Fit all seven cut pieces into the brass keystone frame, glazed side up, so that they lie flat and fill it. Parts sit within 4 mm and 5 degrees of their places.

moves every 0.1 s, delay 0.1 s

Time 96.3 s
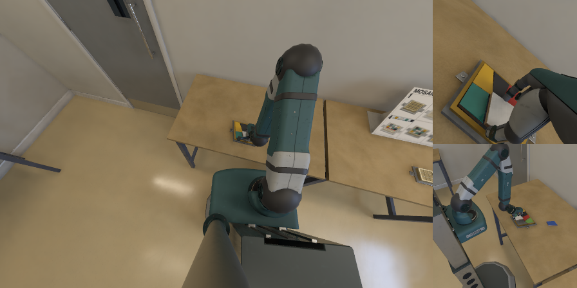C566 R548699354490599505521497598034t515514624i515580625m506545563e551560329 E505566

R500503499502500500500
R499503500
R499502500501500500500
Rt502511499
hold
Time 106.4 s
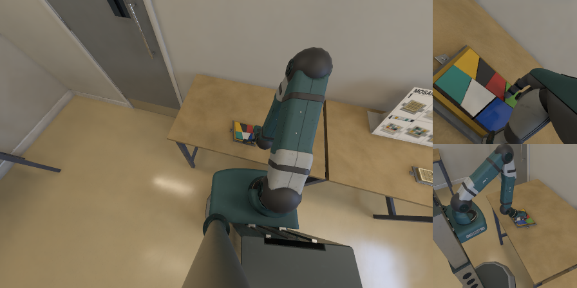C566 R559701352497600507524494597054t515499625i515594626m506544566e559562330 E505566

Rm500500505
Rm500501504
hold
hold
R501498500
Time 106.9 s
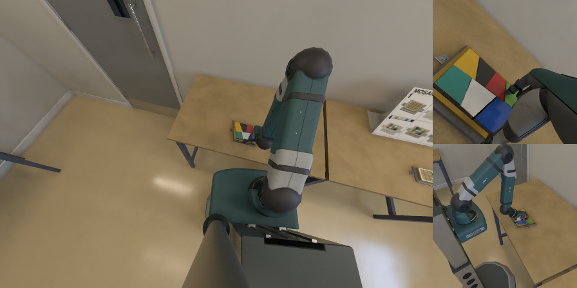C566 R559701352497600507524494597063t515493624i515600625m506544574e559562330 E505566

R502495500
R507489502500502500500
R515481504500504500500
R524475507500507500500
R533471509500509500500
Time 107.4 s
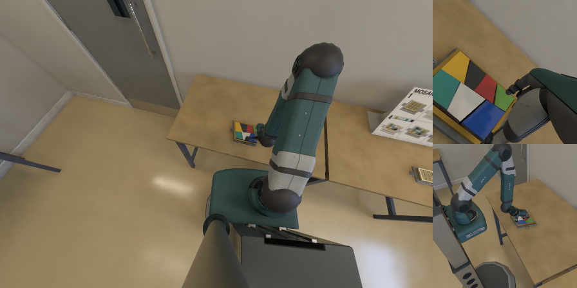C566 R562696353498600507526494596063t515493624i515600625m506544574e560558326 E505566

R538470510500510500500
R540471510500509499500
R534476508500507499500
R525483506500505500500
R515490503500503500500
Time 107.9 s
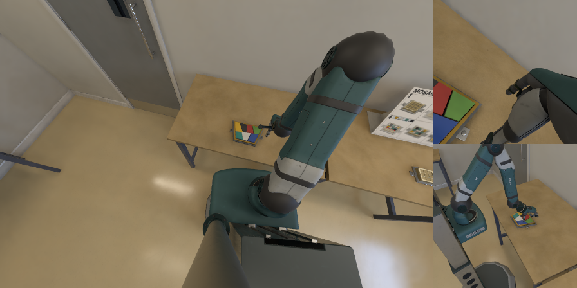C566 R580681358499600507542494591063t515493624i515600625m506544574e566545312 E505566

hold
R503499500
R501500500500500500500
hold
hold
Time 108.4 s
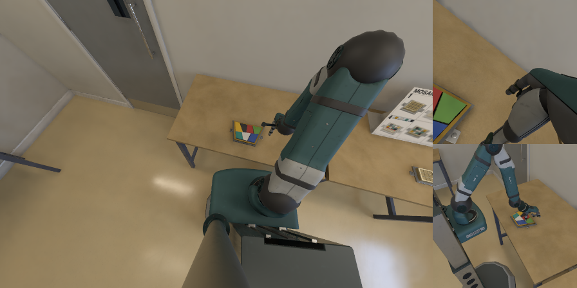C566 R583679359499600507543494590063t515493624i515600625m506544574e567543309 E505566

hold
hold
hold
hold
hold
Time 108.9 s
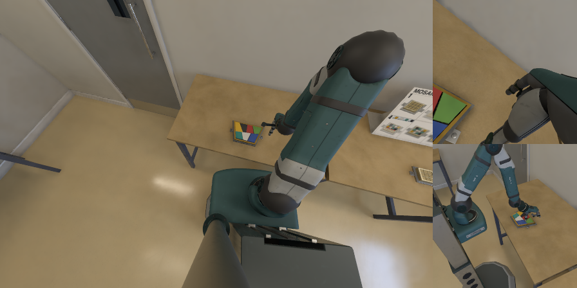C566 R583679359499600507543494590063t515493624i515600625m506544574e567543309 E505566

done
